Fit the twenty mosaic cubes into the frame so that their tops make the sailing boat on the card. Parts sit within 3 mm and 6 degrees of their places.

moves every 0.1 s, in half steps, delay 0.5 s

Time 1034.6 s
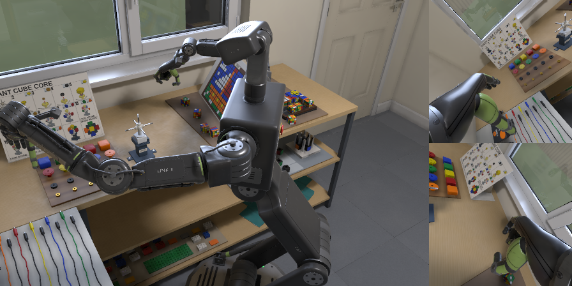C536 R452721670500600500404500527030t516516607i516578608m507544574r490540566l478539559e550669650 L366687492500600500549500413096t515512623i521394624m504394625r487393622l472396602e439670447

R548566581500528500500e462510502
R541564569501524502500e455512501
R522552542503516501500
R511542517
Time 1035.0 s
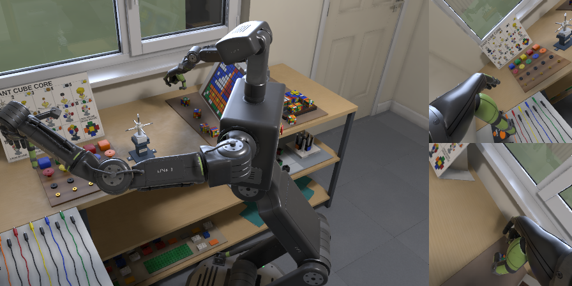C536 R459737693500600499413500550030t516516607i516578608m507544574r490540566l478539559e548671651 L366687492500600500549500413096t515512623i521394624m504394625r487393622l472396602e439670447

R503524501501502502500
hold
hold
hold
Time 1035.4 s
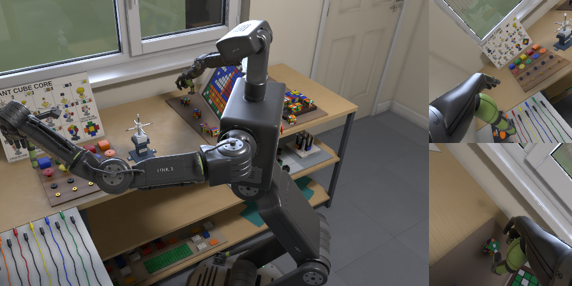C536 R470753712500600499426501567030t516516607i516578608m507544574r490540566l478539559e541674651 L366687492500600500549500413096t515512623i521394624m504394625r487393622l472396602e439670446

hold
hold
R498494496
hold
